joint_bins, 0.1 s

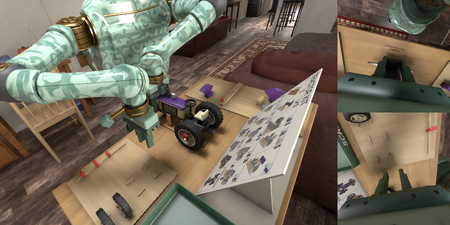R joints 90 51 -89 107 -130 104 104, 478 -243 107, 1 0 -100, -99 -17 -1, 29. L joints 110 -7 -116 107 113 -72 141, 315 -72 72, 0 0 -100, -17 98 0, 36. Torso joints 294. Base. Camera 829 -388 498, -64 45 -61, 63 77 -9

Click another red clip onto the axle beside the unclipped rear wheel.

124 143 128 139 127 124 126 71 128 128 128 128 128 128 128 59 128 128 128 128
